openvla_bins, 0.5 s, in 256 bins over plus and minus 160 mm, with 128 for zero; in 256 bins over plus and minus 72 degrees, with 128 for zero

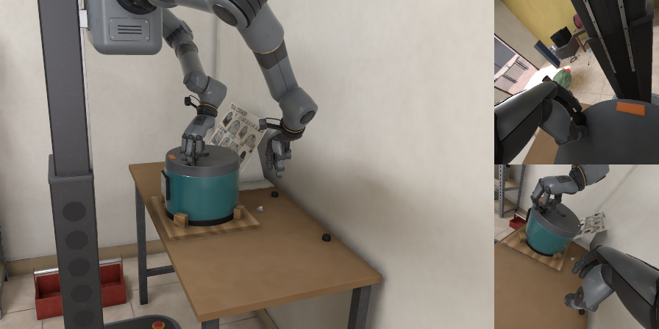R 80 11 1245, -4 94 33, -20 -33 92, 42, tips 16 18 124, 26 76 125, 6 76 125, -13 40 66. L -168 -20 1398, -5 94 34, 35 -30 89, 28, tips 16 -25 123, 26 -69 125, 6 -69 125, -13 -41 66. Base. Camera 682, 5 -94 -33

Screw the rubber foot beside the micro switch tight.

128 128 128 128 128 128 111 128 128 128 128 128 128 128 128 128 128 128 128 127 128 127 132 35 95 75 128 128 128 128 128 128 128 128 128 128 128 128 128 128 128
